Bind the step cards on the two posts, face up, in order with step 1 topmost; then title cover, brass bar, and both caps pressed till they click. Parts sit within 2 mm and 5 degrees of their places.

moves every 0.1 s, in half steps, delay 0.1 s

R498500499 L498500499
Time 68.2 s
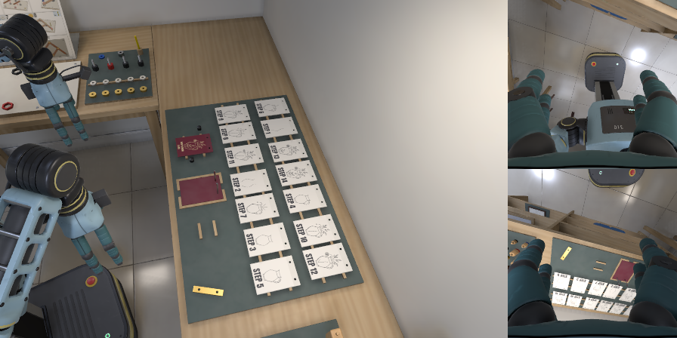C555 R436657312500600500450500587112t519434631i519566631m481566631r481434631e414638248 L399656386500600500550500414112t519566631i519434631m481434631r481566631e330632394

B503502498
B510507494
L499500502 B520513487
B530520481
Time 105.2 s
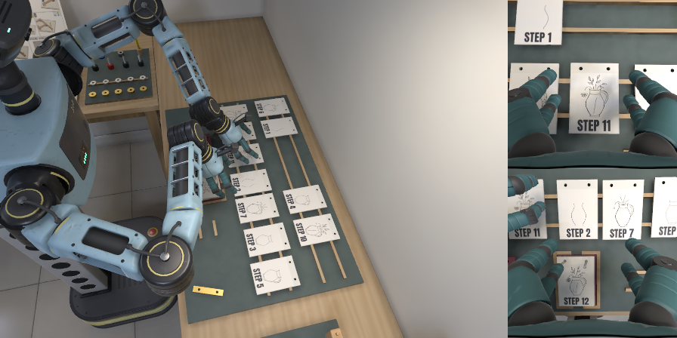C555 R496703377538592509523501403084t519450631i519550632m481550632r481450632e472654295 L509716419556582514523500403087t519552631i519449631m481448631r481551631e438631463

R629502449502500488500
R629506449502500488500 L498498500
R629508449502500486500
R626514451502500486500
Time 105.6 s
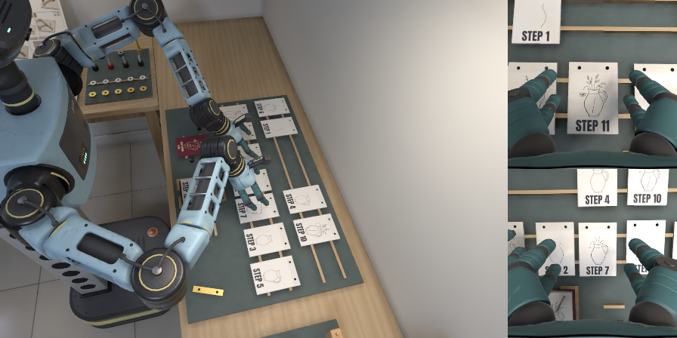C555 R518703368543590510523500403088t519448631i519552631m481552631r481448631e469654290 L509716418556582513523500403087t519552631i519449631m481448631r481551631e438631463

R626518451502500486500
R627524449502500486500
R626524451502500486500
R624528452502500486500
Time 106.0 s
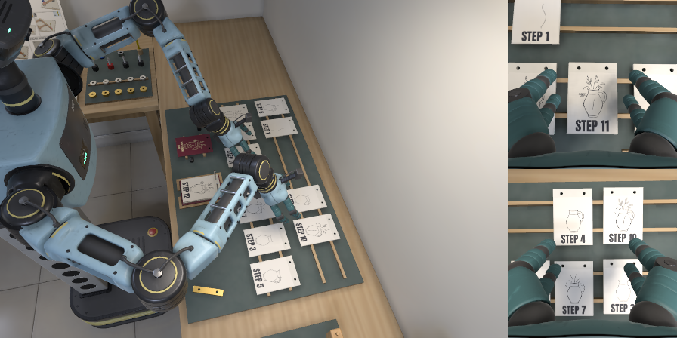C555 R540706360548587512523501403088t519448631i519552631m481552631r481448631e469656290 L509716418556582513523500403087t519552631i519449631m481448631r481551631e438631463

R620530454502500486500
R598536462502500488500
R563544474502500490500
R531542487
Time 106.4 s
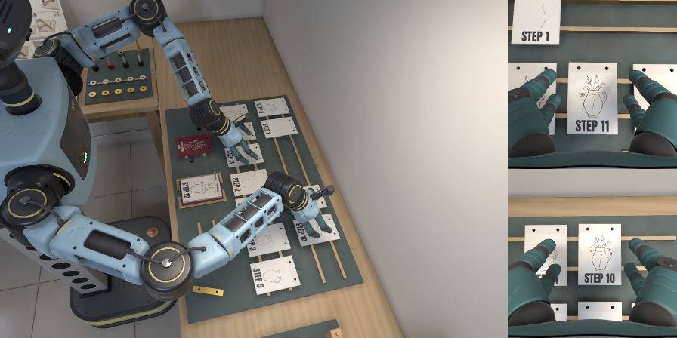C555 R560711352553584513523501403088t519448631i519552631m481552631r481448631e471659296 L509716418556582513523500403087t519552631i519449631m481448631r481551631e438631463

R511528496
hold
hold
R496500501500500498500
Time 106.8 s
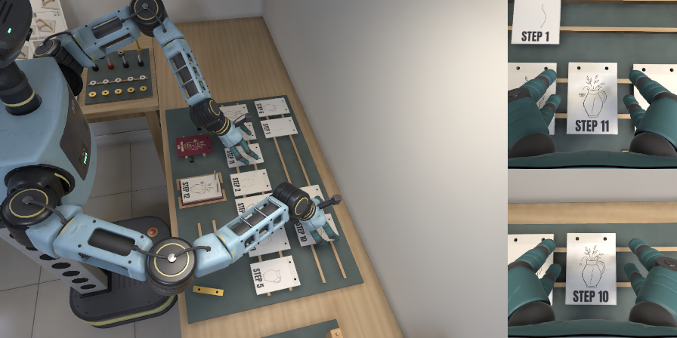C555 R565716350555582514523501403088t519448631i519552631m481552631r481448631e472661299 L509716418556582513523500403087t519552631i519449631m481448631r481551631e438631463

hold
hold
hold
hold
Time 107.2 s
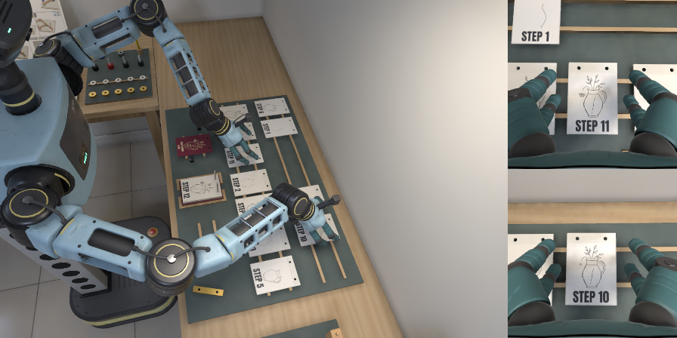C555 R565717350556582514523501403088t519448631i519552631m481552631r481448631e472661298 L509716418556582513523500403087t519552631i519449631m481448631r481551631e438631463

hold
R498496502
R497496504
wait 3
L500516500
L502530498
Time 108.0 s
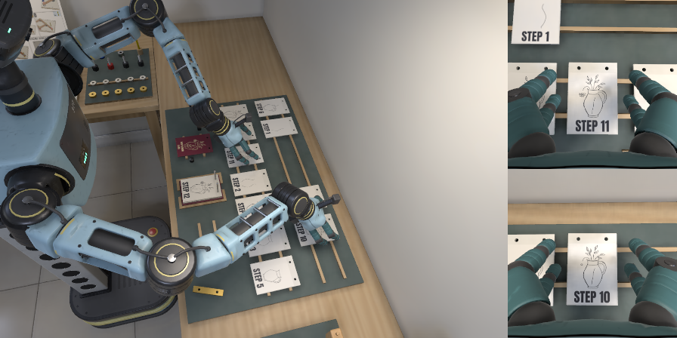C555 R565716351556582514523501403088t519448631i519552631m481552631r481448631e472661298 L509716418556582513523500403087t519552631i519449631m481448631r481551631e438631463

L502542498e512546500
L502540500
hold
L498512502
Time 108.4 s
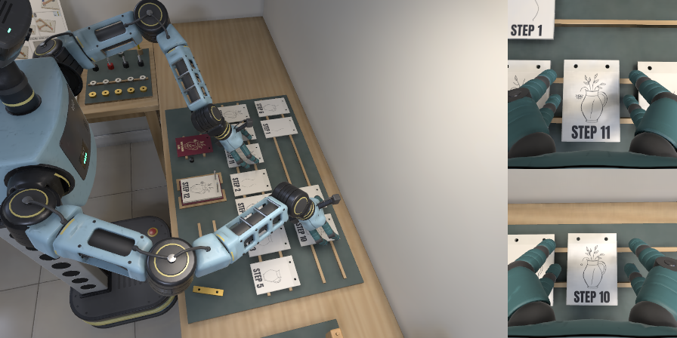C555 R565716351556582514523501403088t519448631i519552631m481552631r481448631e472661298 L510722418555582514523500403087t519552631i519449631m481448631r481551631e439637462

hold
hold
hold
Lt500494500i500506500m500505500r500495500
hold
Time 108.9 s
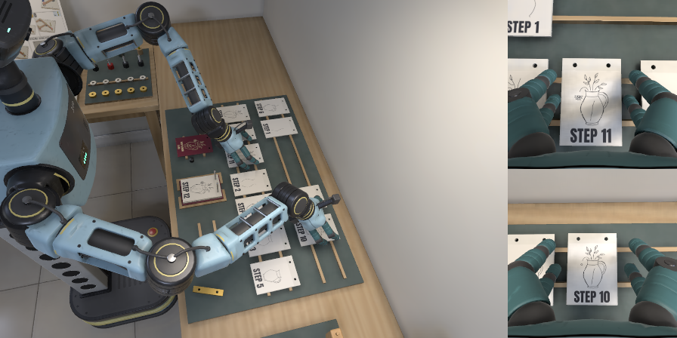C555 R565716351556582514523501403088t519448631i519552631m481552631r481448631e472661299 L510724418556582513523500403087t519552631i519449631m481448631r481551631e440638463

Lt500494500r500494500
Lm500506500
Lt500496501i500505501m500506501r500494501
Lt500499500i500501500m500505500r500495500
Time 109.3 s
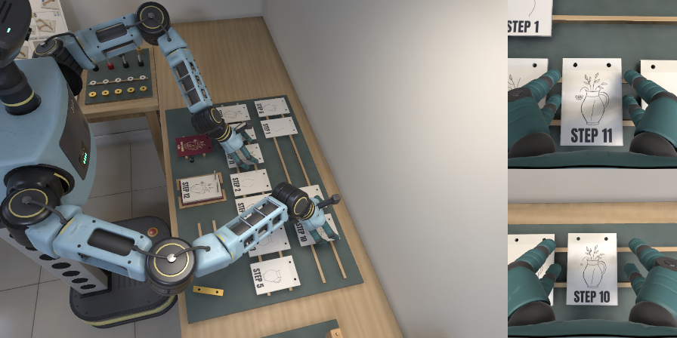C555 R564716351556582514523501403088t519448631i519552631m481552631r481448631e472661299 L510724418556582513523500403076t519546631i519454631m481450631r481550631e440638463

L498490502m500506500
L498470502t500501500r500494501
L498440502m500507501r500494501
L496410499r500493501
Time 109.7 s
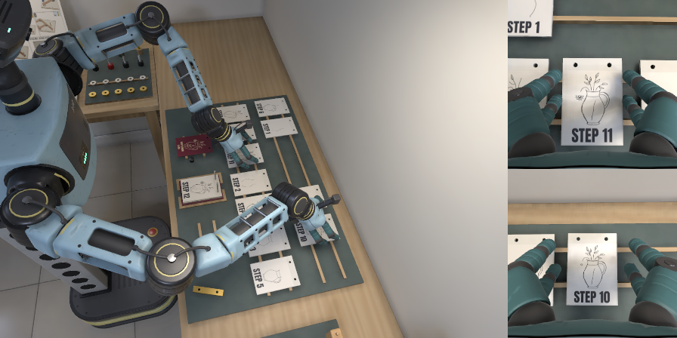C555 R565717351556582514523501403088t519448631i519552631m481552631r481448631e472661299 L510722418555582513523500403073t519544631i519455631m481452630r481549630e439637463

L486398487500500502500m500507501r500492501
L469400468499500508500m500508501
L445424442498500512500r500491500
L423456418495500515500m500509500e504466468
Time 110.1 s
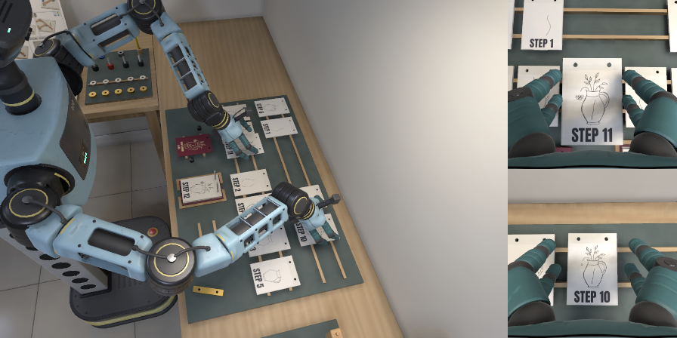C555 R564716351556582514523500403088t519448631i519552631m481552631r481448631e472661298 L508707416555583513523500403074t519545631i519455631m481452631r481548631e436629465

L409486403495500515500r500490500
L402502398495500517500m500510500
L400506395497500518500m500511500
L402508398497500518500r500489500
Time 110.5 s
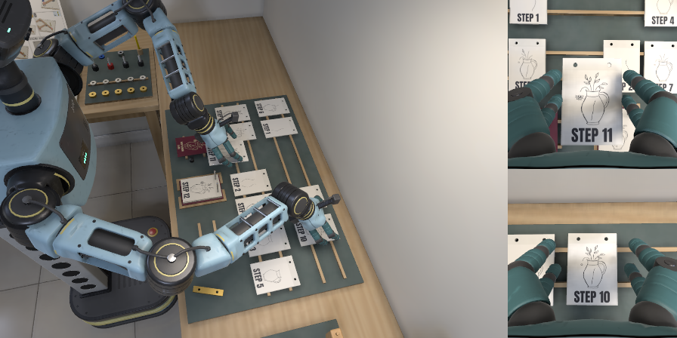C555 R565716351556582514523501403088t519448631i519552631m481552631r481448631e472661299 L494702402548587511523500403074t519545631i519455631m481452631r481548631e437624459

L414514412497500516500m500512500
L434524436496500511500r500488500
L458524460497500508500m500513500
L479518482r500487500
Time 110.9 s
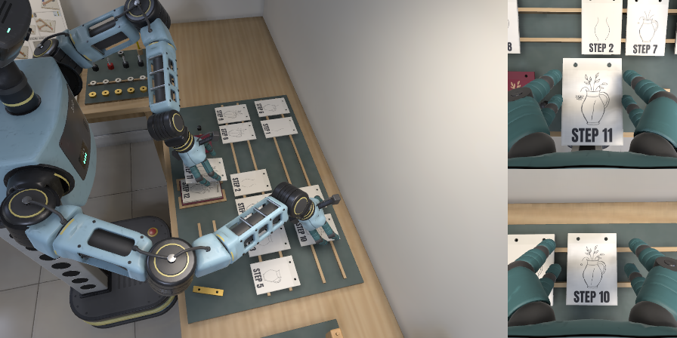C555 R565716350556582514523501403088t519448631i519552631m481552631r481448631e472661299 L480704386540591510523501403074t519545631i519455631m481452631r481548631e441625449

Lm500514500
Lr500486500
hold
Lm500515500r500485500
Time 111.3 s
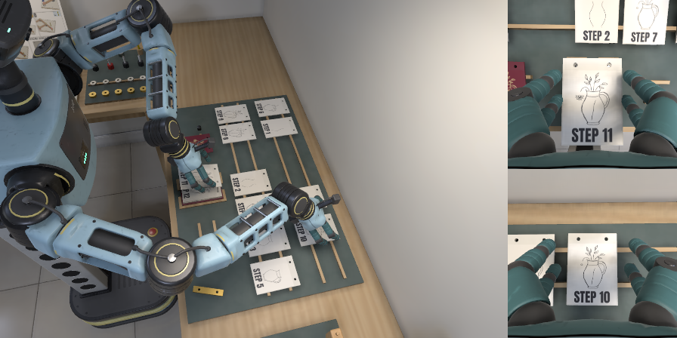C555 R565716351556582514523501403088t519448631i519552631m481552631r481448631e472661299 L478707384538592509523500403074t519545631i519455631m481452631r481548631e442626448

R496500501
R496506501 L496500501m500516500r500484500
R496514501500502500500 L496504501
R496520499 L496516501m500517500r500483500
R496522499 L496528501500502500500
R496522499 L498540502m500518500r500482500
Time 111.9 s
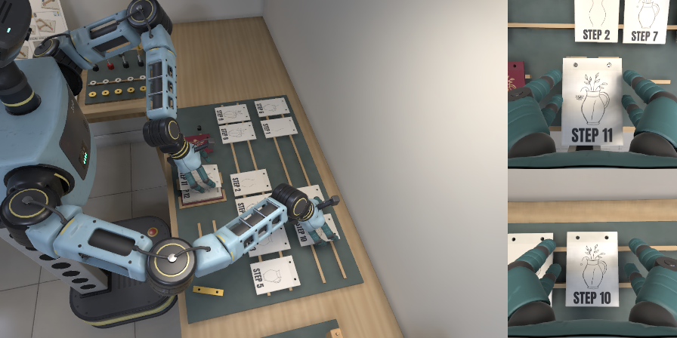C555 R564718351556582513522501403088t519448631i519552631m481552631r481448631e472662299 L477707384538592509523500403074t519545631i519455631m481452631r481548631e442626448

R498520502 L498548502
R498518502 L498552502500500500500r500481500
R498516502 L498552502m500519500e510526488
L498546502e509520485
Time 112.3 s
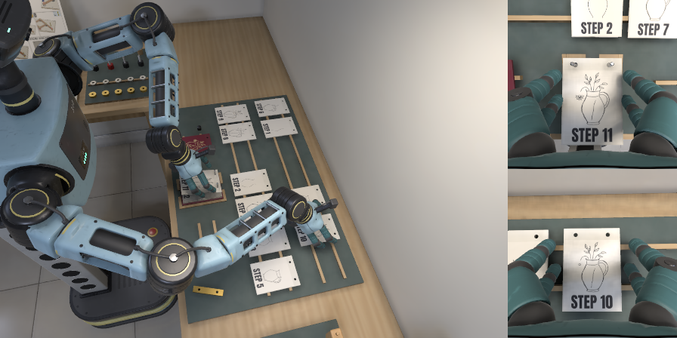C555 R564722350556582513522501402088t519448631i519552631m481552631r481448631e472664300 L477715384538592509522500403074t519545631i519455631m481453631r481547631e444630446

L496538501m500520500r500480500
L498522500
R496502501500502500500 Lr500479500
L498502500m500521499
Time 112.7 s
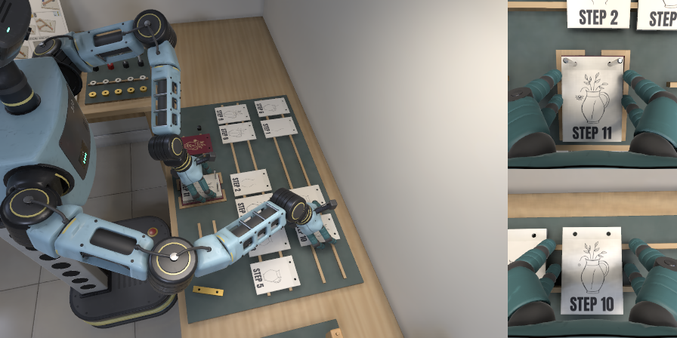C555 R564723351556582513522500403088t519448631i519552631m481552631r481448631e472664300 L477722384538592509523500403074t519545631i519455631m481453631r481547631e445633444

hold
Lm500522499r500479499
R498500500 Lm500523499r500478499
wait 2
Rt500505500i500494500m500495500r500506500 Lt500513500i500487500m500511503r500490503
Lt500518500i500481500m500502505r500500505
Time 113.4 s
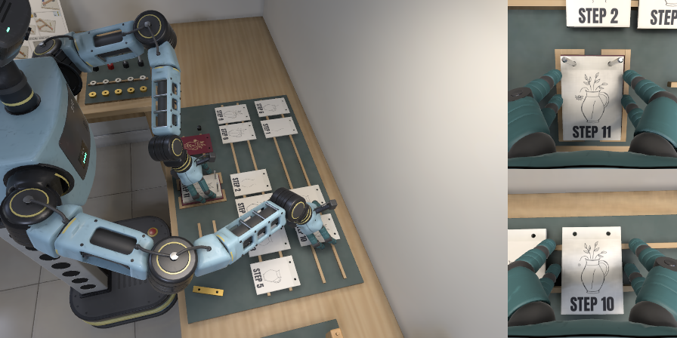C555 R564723351556582513522500402088t519448631i519552631m481552631r481448631e472664300 L477722384538592509523500403074t519545631i519455631m481452631r481547631e445633444

Rt500505500m500494500 Lt500517500m500499505r500503505
Rt500504500i500496500m500494500r500505500 Lm500496503r500505502
Rt500503500i500494501m500493501r500506501 Lm500494501r500508500
Rt500506500i500489500m500488501r500512501 Lm500492499r500510498
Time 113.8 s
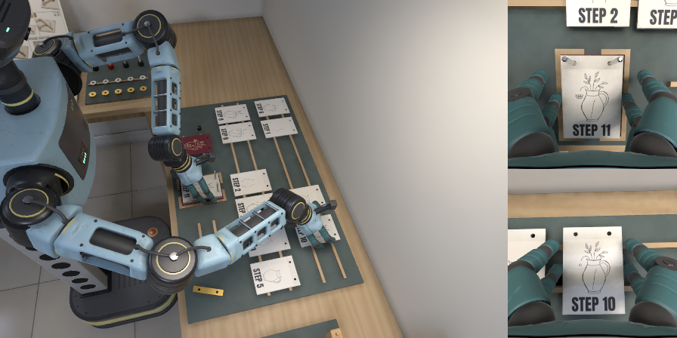C555 R564723350556582513521500402077t519453631i519547631m481550631r481452631e472664300 L477722384538592509522500403110t519563631i519437631m481450635r481550636e445633444

Rt500508500i500486500m500484501r500516500 Lm500490497r500511497
Rt500499500i500503500m500495500r500503500 Lm500490496r500510496
Rm500495500 Lr500506497
Rm500494500r500503500
